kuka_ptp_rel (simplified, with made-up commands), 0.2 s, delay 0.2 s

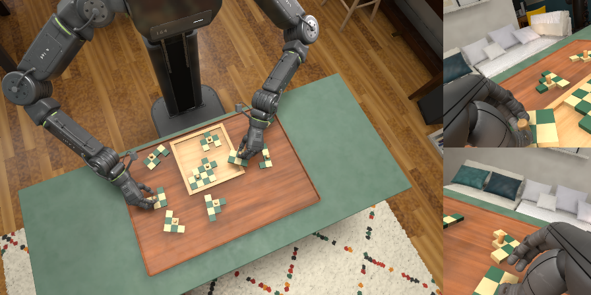R joints 21 64 -52 97 34 -14 63, 517 -285 57, 21 45 -87, 98 -8 19, 22, tips 13 22 105, 19 57 106, 5 57 105, -8 34 55, -18 33 50. L joints 32 42 -60 107 29 -37 55, 497 57 88, 5 -46 -89, -95 25 -18, 8, tips 13 -28 104, 20 -49 105, 6 -48 105, -8 -34 53, -18 -33 49. Torso joints 792. Base. Camera 742 -147 1008, -30 15 -94, 39 92 3

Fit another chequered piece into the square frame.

R: GRIP(22.3)
L: PTP_REL {A1 7.10, A2 -5.09, A3 -7.38, A4 -5.59, A5 15.68, A6 2.20, A7 -15.65}
L: GRIP(4.4)
